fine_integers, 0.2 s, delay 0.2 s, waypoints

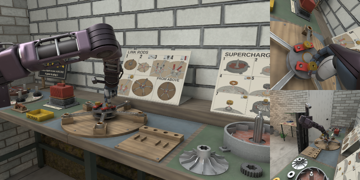R 521 -102 92, 0 0 -100, 53 85 0, 17, tips 11 24 104, 20 54 105, 5 53 104, -9 36 47, -19 36 43. Base. Camera -120 -917 384, 69 69 -22, 70 -71 -1
52091,-10239,9236,8696,30140,-55,1723,1118,2376,10436,2020,5412,10527,458,5307,10441,-896,3594,4713,-1871,3550,4283,0,0,0

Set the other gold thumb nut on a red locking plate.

51873,-10168,9070,13927,28206,-85,298,1491,3888,10036,1906,4694,10321,541,4684,10263,-826,3524,4785,-1839,3555,4274,-25,51,-6
